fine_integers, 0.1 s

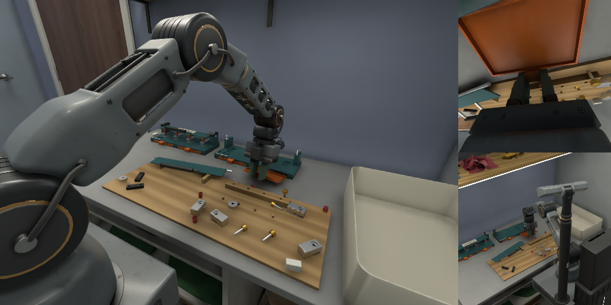R 567 -108 43, -23 3 -97, -14 -99 0, 22. Base. Camera 11 -287 377, 81 42 -41, 46 -89 1
56659,-10772,4292,-30991,2243,3619,2247,0,0,0

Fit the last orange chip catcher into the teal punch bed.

56593,-10567,3309,-31239,2263,1647,1348,0,0,3
